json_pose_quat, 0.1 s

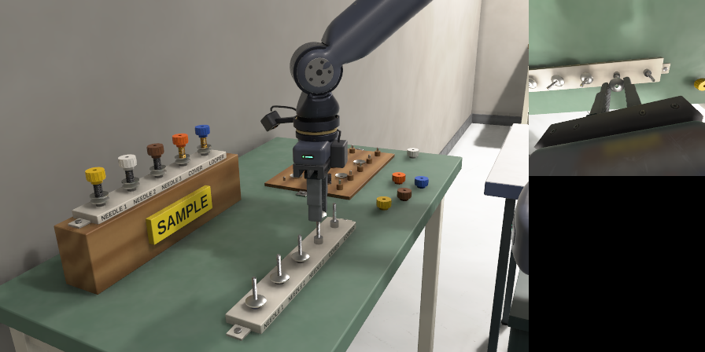R 447 254 74, 0 0 -100, 21 -98 0, 26. Base. Camera 123 930 410, 50 -80 -35, -86 -51 -5
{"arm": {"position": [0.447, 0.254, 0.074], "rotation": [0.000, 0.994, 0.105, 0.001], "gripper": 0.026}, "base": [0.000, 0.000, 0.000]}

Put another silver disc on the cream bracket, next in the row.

{"arm": {"position": [0.447, 0.254, 0.071], "rotation": [0.001, 0.995, 0.105, 0.000], "gripper": 0.017}}
